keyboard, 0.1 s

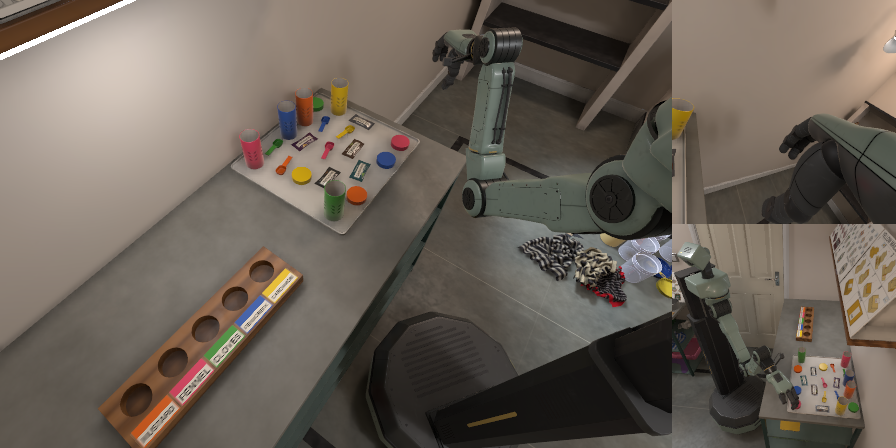R 332 594 941, -4 95 32, -12 -32 94, 74, tips 20 9 149, 30 102 150, 8 103 150, -14 49 80. Base. Camera 822, 3 83 56, 100 -4 0

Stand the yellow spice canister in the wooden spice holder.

> a25 f4 w7 k1 x1
